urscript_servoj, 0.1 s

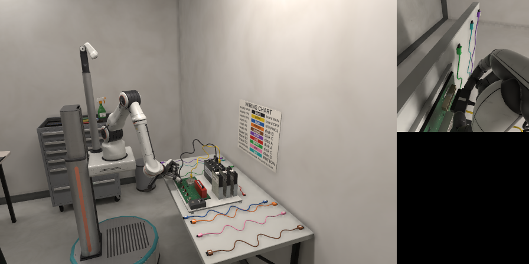R joints 63 40 122 -89 -82 -25, 455 -251 48, 83 -2 -56, 2 100 0, 28, tips 22 33 155, 23 100 156, 9 64 89, -14 61 79, -31 60 72. Torso joints 535. Base. Camera 62 -1672 814, 33 90 -29, 94 -35 -1
servoj([1.1050, 0.6989, 2.1206, -1.5465, -1.4324, -0.4449])
rq_move(203)
set_thumb([0.022, 0.033, 0.155])
set_index([0.023, 0.100, 0.156])
set_middle([0.009, 0.064, 0.089])
set_ring([-0.014, 0.061, 0.079])
set_little([-0.031, 0.060, 0.072])
set_torso([0.535])
set_base([0.000, 0.000, 0.0000])

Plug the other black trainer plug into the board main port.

servoj([1.0884, 0.7046, 2.1064, -1.5606, -1.4207, -0.4171])
rq_move(231)
set_thumb([0.025, 0.055, 0.148])
set_index([0.026, 0.079, 0.148])
set_ring([-0.015, 0.060, 0.079])
set_little([-0.030, 0.059, 0.073])
set_base([0.000, 0.000, 0.0001])
